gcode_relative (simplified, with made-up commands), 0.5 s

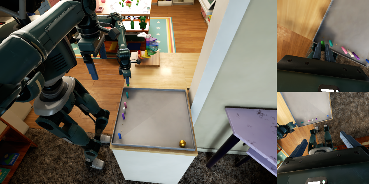R 332 -120 469, 0 0 -100, 0 -100 0, 110. L 359 168 119, 0 0 -100, 27 -96 0, 12. Base. Camera 531 -546 801, -10 67 -74, 99 10 -4

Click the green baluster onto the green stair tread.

T2 G91 G1 X36.6 Y84.0 Z28.2 A0.1 B0.2 C14.2 S0.3
